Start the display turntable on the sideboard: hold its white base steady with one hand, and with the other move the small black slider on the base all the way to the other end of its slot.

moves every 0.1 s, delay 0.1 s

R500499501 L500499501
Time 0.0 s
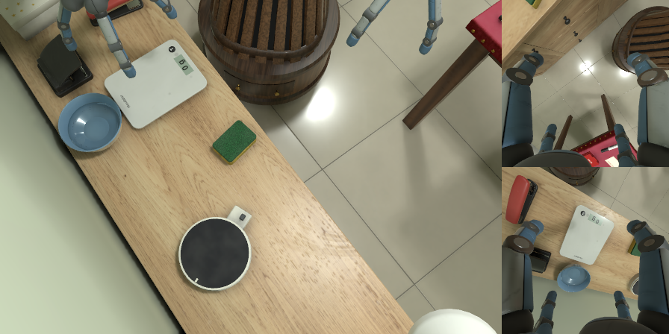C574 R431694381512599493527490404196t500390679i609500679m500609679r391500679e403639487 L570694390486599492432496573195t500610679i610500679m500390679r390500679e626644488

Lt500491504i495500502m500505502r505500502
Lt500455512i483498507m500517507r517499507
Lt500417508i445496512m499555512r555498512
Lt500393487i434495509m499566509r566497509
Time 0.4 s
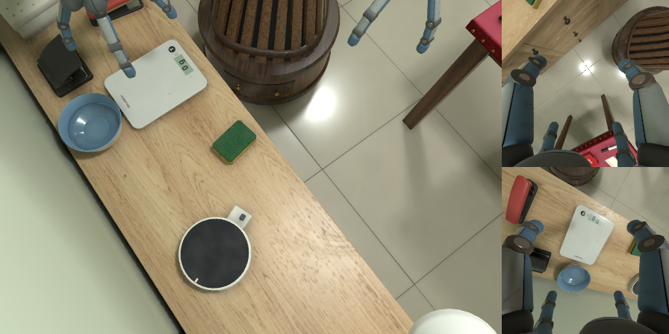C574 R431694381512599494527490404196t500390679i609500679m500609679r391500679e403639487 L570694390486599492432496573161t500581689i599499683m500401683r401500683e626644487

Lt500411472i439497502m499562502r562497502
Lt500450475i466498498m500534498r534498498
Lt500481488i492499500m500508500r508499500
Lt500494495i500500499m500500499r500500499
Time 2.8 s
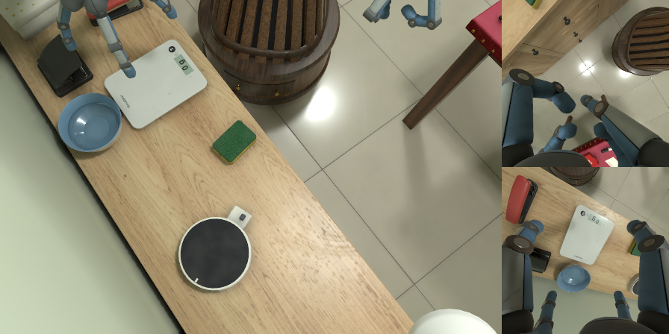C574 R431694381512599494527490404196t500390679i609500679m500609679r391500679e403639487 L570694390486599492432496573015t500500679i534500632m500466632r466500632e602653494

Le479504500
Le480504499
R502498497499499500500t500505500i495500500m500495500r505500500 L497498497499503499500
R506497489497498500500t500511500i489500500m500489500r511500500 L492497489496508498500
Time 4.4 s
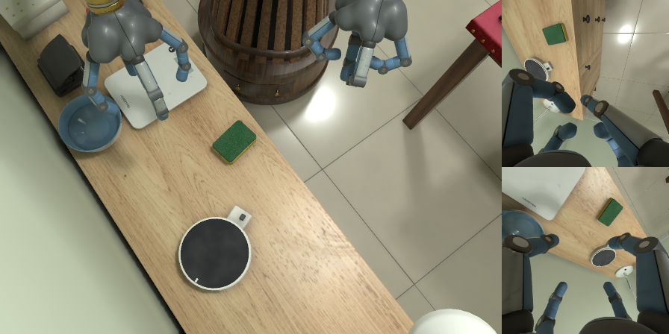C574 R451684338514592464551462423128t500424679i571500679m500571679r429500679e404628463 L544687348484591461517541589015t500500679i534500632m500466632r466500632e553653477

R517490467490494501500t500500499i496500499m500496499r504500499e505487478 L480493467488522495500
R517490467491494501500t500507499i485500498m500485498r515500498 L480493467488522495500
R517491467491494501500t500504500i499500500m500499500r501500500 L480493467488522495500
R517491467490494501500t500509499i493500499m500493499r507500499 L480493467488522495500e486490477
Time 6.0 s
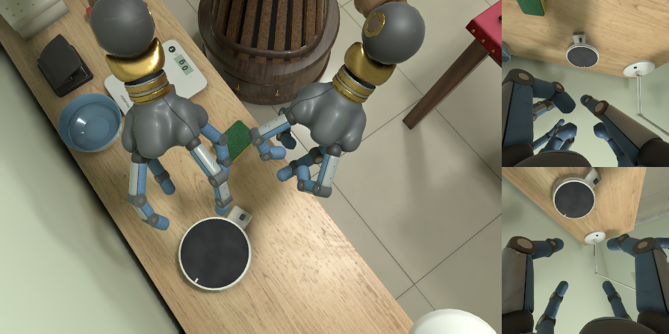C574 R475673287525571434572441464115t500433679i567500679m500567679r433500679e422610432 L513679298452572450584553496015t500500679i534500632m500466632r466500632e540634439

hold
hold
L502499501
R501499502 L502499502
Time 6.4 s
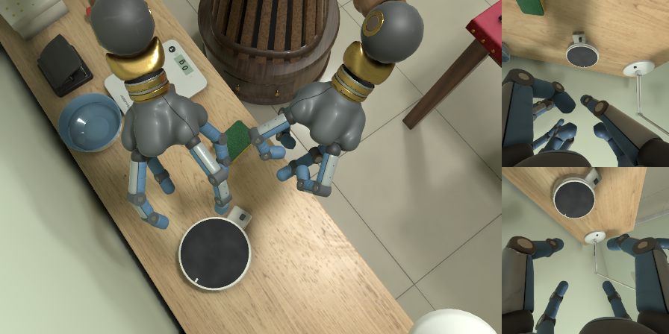C574 R475673287525571434572441464115t500433679i567500679m500567679r433500679e421610432 L513680298452572450584553496015t500500679i534500632m500466632r466500632e540634439

R501498503
hold
hold
hold
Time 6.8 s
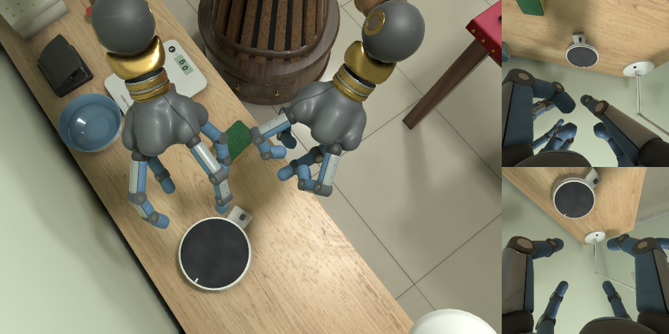C574 R475673288525571434572441464115t500433679i567500679m500567679r433500679e421610433 L513679299452572450584553496015t500500679i534500632m500466632r466500632e540634439

hold
R501502501e503498495 L501502501e498499495
R501507501e503503495 L501506501e498504495
R500512502e504510496 L500512501e499510495
R501516502e504515497 L500516501e500514495
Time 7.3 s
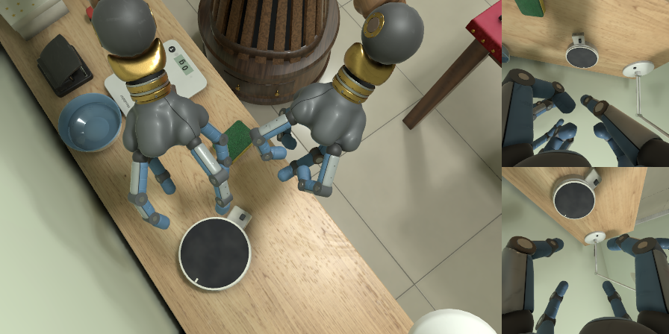C574 R475675288525571434572441464115t500433679i567500679m500567679r433500679e421612432 L514681299452572450584553496015t500500679i534500632m500466632r466500632e540636439

R501521502e505518496 L501521501e500517495
R501525502e506519496 L501525501e501518496
R500522502e506518496 L500522501e501518496
R500518501e505517496 L500519502e500517496
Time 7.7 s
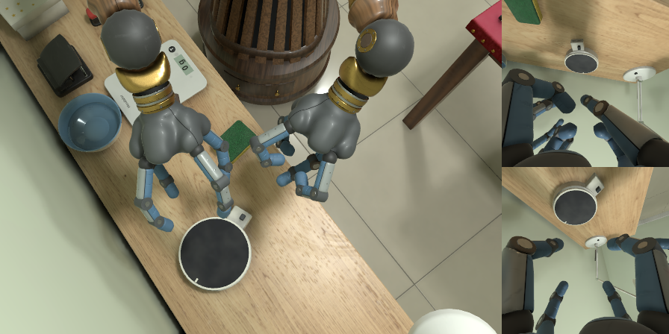C574 R475685288525571434572441464115t500433679i567500679m500567679r433500679e422620432 L513691298452572450584553496015t500500679i534500632m500466632r466500632e540644439

R500517502e504517496 L501518502e499517496
R501519502e504517496 L501519502e500517495
R501518502e504517496 L500518501e500517495
R501518501e504517496 L500519501e500517495
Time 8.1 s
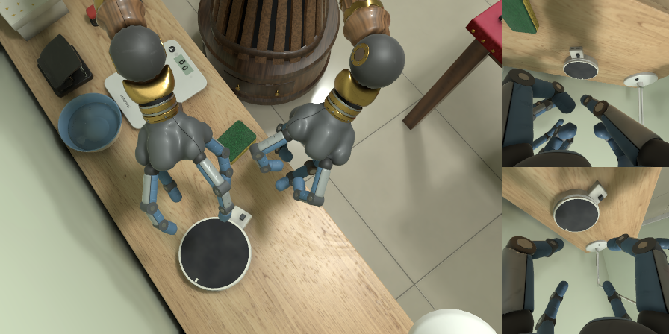C574 R475694288525571434572441464115t500432679i567500679m500567679r433500679e422629432 L513700299452572450584553496015t500500679i534500632m500466632r466500632e540653439

R500520501e504517496 L501520501e500517495
R500519502e504517496 L501518502e499517496
R501518502e504517497 L501518502e499517496
R501518502e504517496 L500519501e500517495
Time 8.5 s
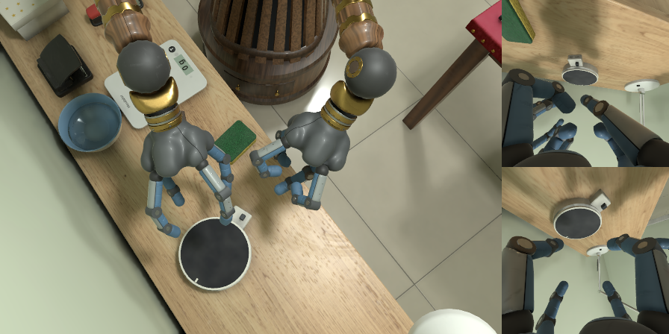C574 R475703288525571434572441464115t500432679i567500679m500567679r433500679e422638432 L514709299452572450584553496015t500500679i534500632m500466632r466500632e540662439

R501519502e504518496 L500519501e500517495
R500518501e504518496 L500518501e500517495
R500518501e504518496 L501518501e500517496
R501519502e504518496 L501519501e500517496
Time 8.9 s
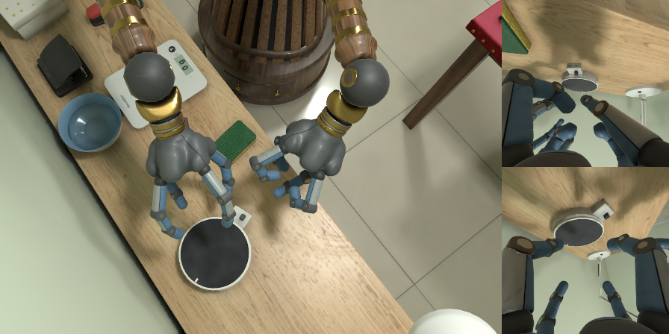C574 R475712288525571434572441464115t500432679i567500679m500567679r433500679e422647432 L513718299452572450584553496015t500500679i534500632m500466632r466500632e540671439

R501519502e504517496 L500519501e500517496
R500518502e504517496 L500519501e500517496
R500516501e503517496 L501516501e499517496
R501512501e502515496 L501512502e498516496
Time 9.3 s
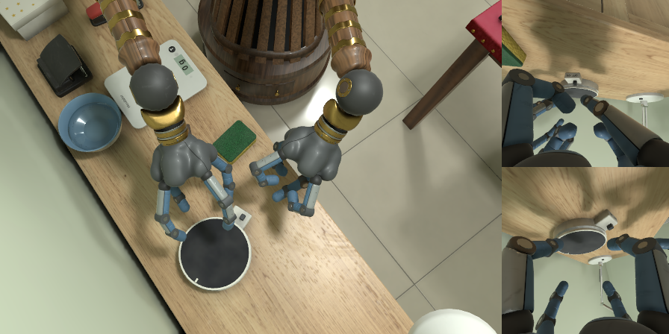C574 R475720288525571434572441464115t500432679i567500679m500567679r433500679e422656432 L513726298452572450584553496015t500500679i534500632m500466632r466500632e540680439

R501506502e502508496 L500506501e499509496
Re503501497
hold
L501500502
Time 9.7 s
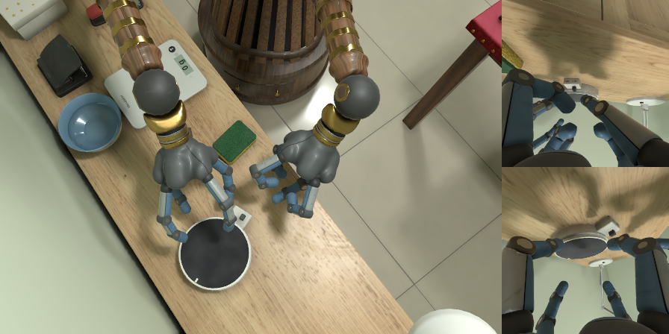C574 R475724288525571434572441464115t500432679i567500679m500567679r433500679e421661432 L513730298452572450584553496015t500500679i534500632m500466632r466500632e540685439

hold
hold
R502507496500499500500 L493507489
R504515493 L485514478
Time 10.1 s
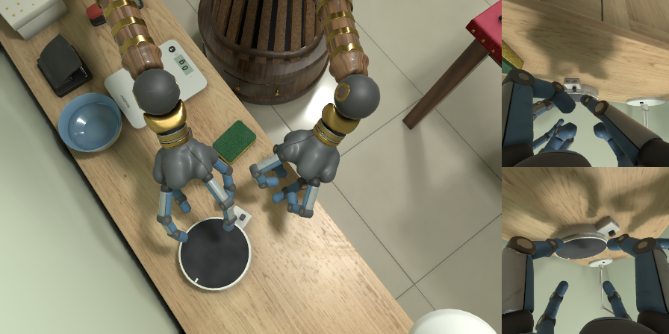C574 R475724288525571434572441464115t500432679i567500679m500567679r433500679e421661432 L513730299452572450584553496015t500500679i534500632m500466632r466500632e540685439

R504518494500499501500 L483516479500499500500
R503515496 L484514485
R502510499500498500500 L484511492
R502508501500497500500 L486508496
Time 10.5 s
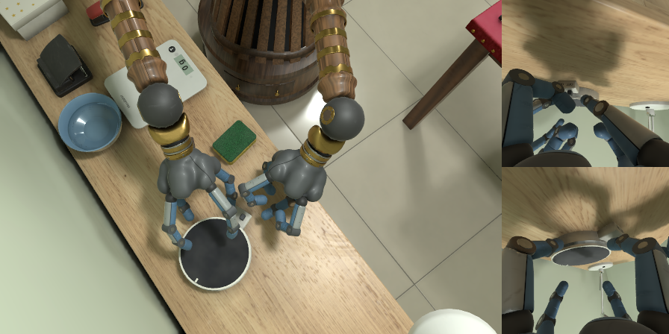C574 R476732284526571435573441465115t500432679i567500679m500567679r433500679e427659429 L507737290452572450584554497015t500500679i534500632m500466632r466500632e539678430

R502506500499496500500 L488505498
R502505500500496500500 L490502498
R501504500500496500500 L494502499
R502504500500496500500 L497501499
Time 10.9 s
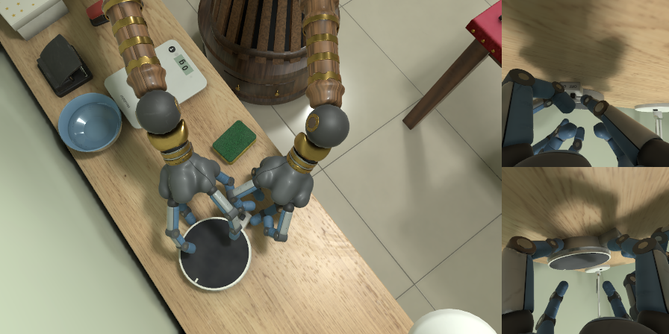C574 R477735284530571436574441469115t500432679i567501679m500567679r433500679e430658427 L501740288452572449585553496015t500500679i534500632m500466632r466500632e538676428

R501504500500497501500
R501503501499499501500i502496501
Ri503495501 L500499501
Ri503494501
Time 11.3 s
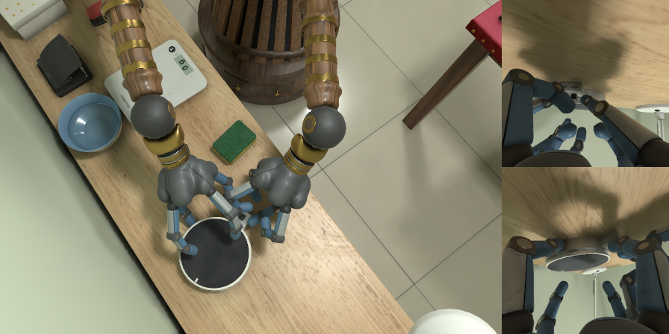C574 R477736283533571438576441472115t500433679i566503678m500567679r433500679e431657426 L500741287453572449585553497015t500500679i534500632m500466632r466500632e538675427

hold
Ri504493501 L501499501
L501498501
Ri505492501
Ri505492501
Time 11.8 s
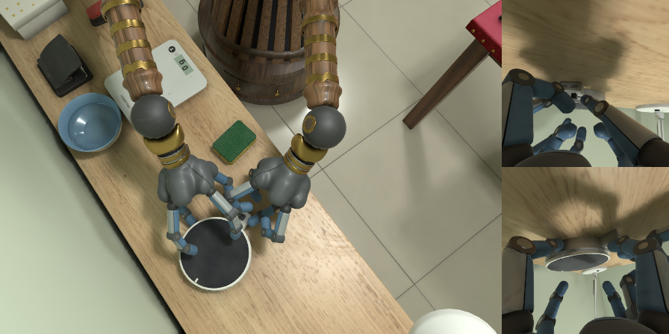C574 R477735283533571438575440472116t500432679i566503678m500567679r433500679e431657426 L500740287453572449585553497015t500500679i534500632m500466632r466500632e538675427

R501503501i505491501
hold
Ri505491501
Ri506490501 L499499502
L496499503
Ri506490501 L494500504
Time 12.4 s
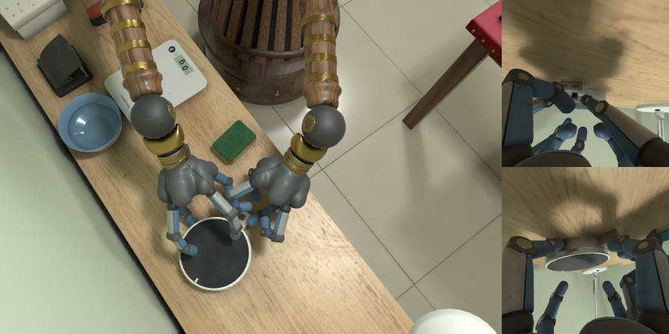C574 R477735283534571438575440472116t500432679i566502678m500567679r433500679e432657426 L499740288453572449585553497015t500500679i534500632m500466632r466500632e538675427

Rt500501500i506490501 L493500505499499500500
Ri507489501 L493500505
L492500506500500500500
Rt500502500 L491501507t500499499
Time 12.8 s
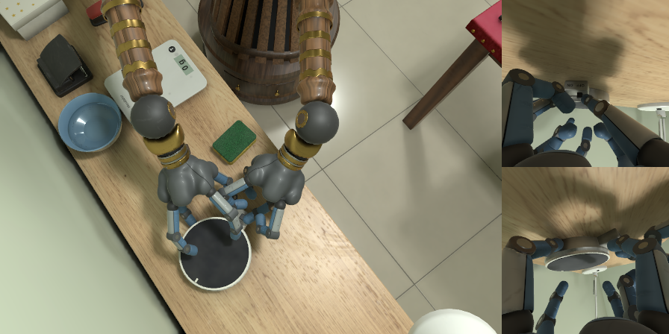C574 R477735283534571438575440472116t500431679i566501678m500567679r433500679e432657426 L497740289453571448585553497017t500502680i534500632m500466632r466500632e536676429

R501504502i507489501 L490501507e494498500
L493500506t500498499
Ri508489501
Rt500503500
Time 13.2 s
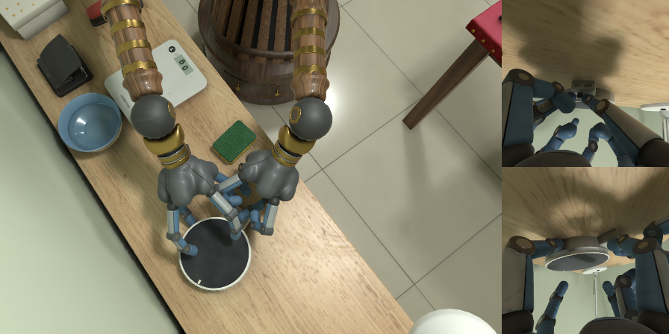C574 R477735283534571438575440472117t500431679i567501679m500567679r433500679e432657426 L494740291453572448585553497017t500503680i534500632m500466632r466500632e534677431

Ri508489501 L498501502t500496498
Lt500496497
Ri509489501 Lt500496497
Lt500496497
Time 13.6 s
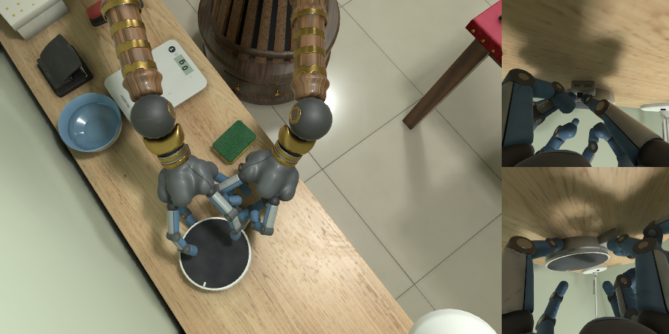C574 R477735283534571438575440472116t500432679i567500679m500567679r433500679e431657426 L494740291453572448585553497017t500502679i534500632m500466632r466500632e534677431

Rt500504500 Lt500495497
hold
R501504502t500504499i509488501
Rt500500499i513488501m500504500r496500500 L499500502
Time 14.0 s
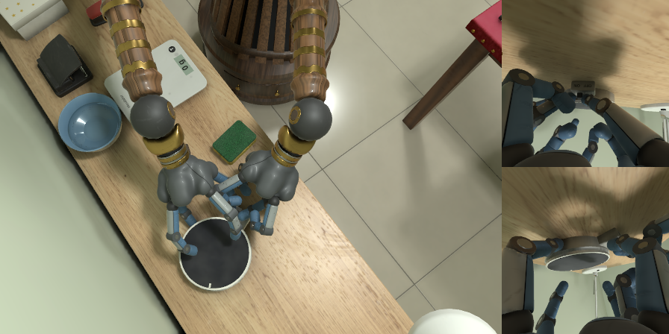C574 R477735283534571438575440472116t500432679i567501679m500567679r433500679e431657426 L494740291453572448585553497017t500502679i534500632m500466632r466500632e534677431

R500502502498502502500t500494500i520488500m500509500r491500500 L505499500t500494497
R499498503498504502500t500486500i528488499m500514500r486500500 L514496498
R498493506499505502500t500480500i536490497m500517500r483500500 L524490500t500495498
R498487510500504502500t500481500i542492494m500518500r482500500 L530485503t500502502
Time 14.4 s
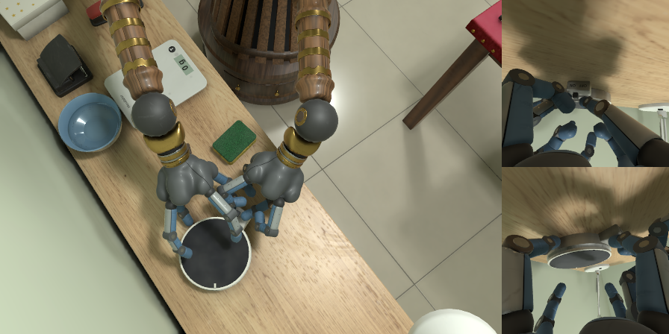C574 R476733283531570436573440469137t500422679i576497680m500578679r422500679e430657426 L498739290453572449585553497011t500496676i534500632m500466632r466500632e535677431

R499484511499503502500t500482500i541495490m500518499r482500499e486501506 L527485506t500504502
R498480511t500486500i517506497m500518499r482500499e485500506 L524486509t500504502
R495477517t500484500i502509503m500517500r483500500 L526483515
R493476523t500490500i493509506 L530480520
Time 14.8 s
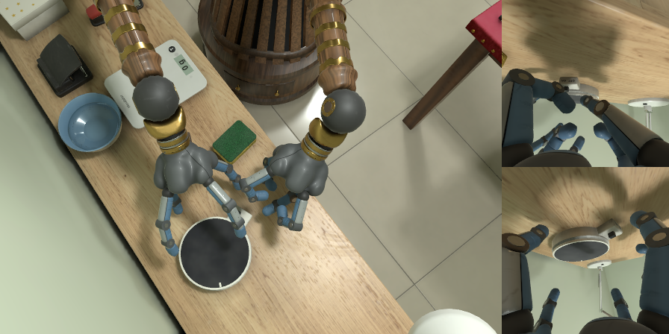C574 R475726287527571435573441466183t500399679i618493673m500601679r399500679e422659431 L510733293453572448585553497014t500499678i534500632m500466632r466500632e539681434

R492476526i493505504m500505500r495500500 L529479524e506511514
R492478527t500499500i495502502 L527479527e505511515
R491481526501500499500 L525482528
R492485525 L521484526
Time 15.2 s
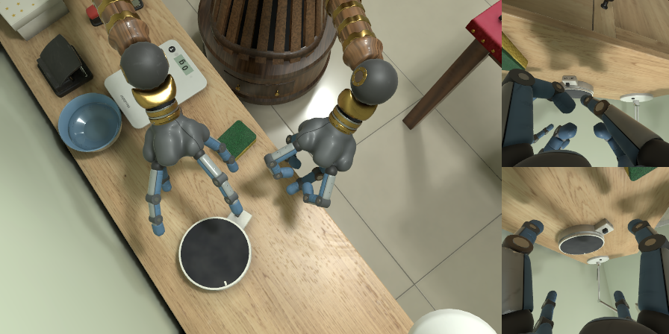C574 R471716298527570434573441466196t500390679i611500678m500609679r391500679e412664440 L522724304453572448585553497015t500500679i534500632m500466632r466500632e542688442

R495489519500500500500 L515488520
R497493513 L510492513
L505497506
R500498502 L502499502
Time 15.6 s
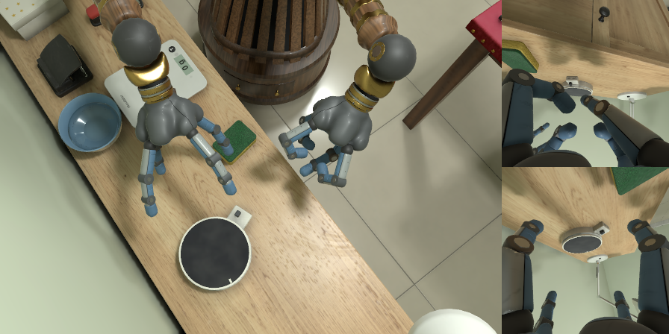C574 R469712305527571434573441466196t500390679i610500678m500610679r391500679e406668446 L528719311453572448585553497015t500500679i534500632m500466632r466500632e546692448

hold
hold
hold
hold
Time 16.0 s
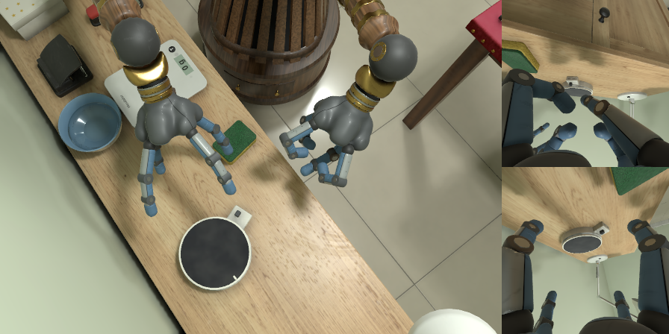C574 R469712305527571435573441466196t500390679i610500678m500610679r391500679e406668447 L528719311453572449585553497015t500500679i534500632m500466632r466500632e546692449

hold
hold
hold
hold
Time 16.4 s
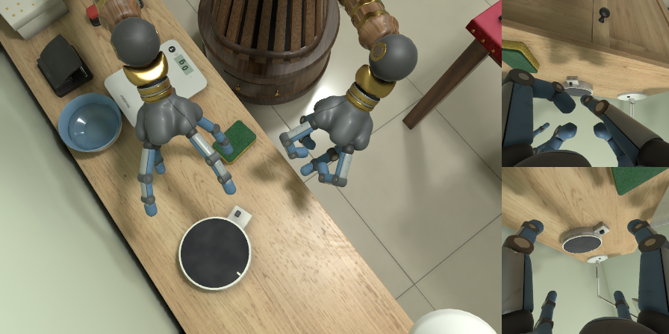C574 R468712305527571435573441466196t500390679i610500678m500610679r391500679e406668447 L528719311453572449585553497015t500500679i534500632m500466632r466500632e546692449

hold
hold
hold
hold
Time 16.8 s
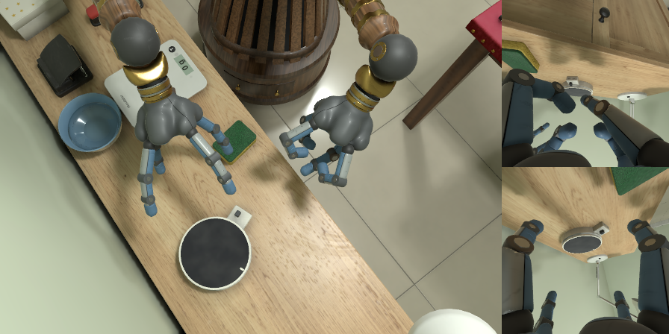C574 R468712305527571435573441466196t500390679i610500678m500610679r391500679e406668447 L528719311453572449585553497015t500500679i534500632m500466632r466500632e546692449

hold
hold
hold
hold
